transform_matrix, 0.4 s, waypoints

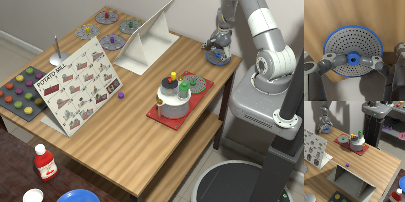R 445 -404 27, 4 -2 -100, 91 -41 4, 25, tips 0 -27 157, 30 103 173, 0 21 160, -30 100 174. Camera -149 1188 1373, 38 -58 -72, -84 -55 0
matrix: 0.411 0.911 0.039 0.445 0.911 -0.411 -0.022 -0.404 -0.004 0.045 -0.999 0.027; gripper: 0.025; thumb: 0.000 -0.027 0.157; index: 0.030 0.103 0.173; middle: 0.000 0.021 0.160; ring: -0.030 0.100 0.174

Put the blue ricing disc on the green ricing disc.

matrix: 0.411 0.911 0.039 0.446 0.912 -0.411 -0.022 -0.372 -0.004 0.045 -0.999 0.055; gripper: 0.010; thumb: 0.000 -0.023 0.156; index: 0.030 0.105 0.172; middle: 0.000 0.013 0.156; ring: -0.030 0.096 0.175
